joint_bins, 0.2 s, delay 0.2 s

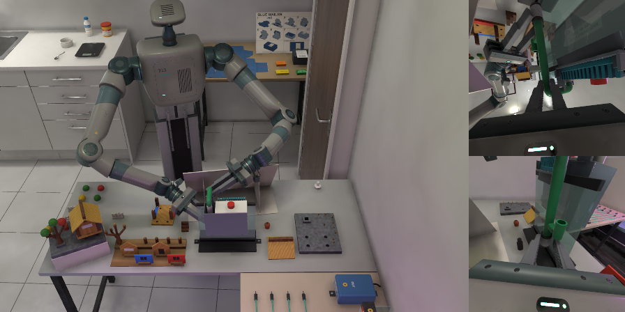R joints 64 30 -109 94 143 28 112, 689 19 104, 65 67 -35, 71 -70 -1, 34. L joints 49 35 -52 90 -72 44 126, 699 29 274, 24 -92 -31, 97 26 -1, 18. Torso joints 810. Base. Camera 1949 -186 1491, -75 19 -63, 26 96 -2

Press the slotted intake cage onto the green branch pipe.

134 146 124 143 126 124 128 68 128 128 128 128 128 127 128 73 127 128 128 128
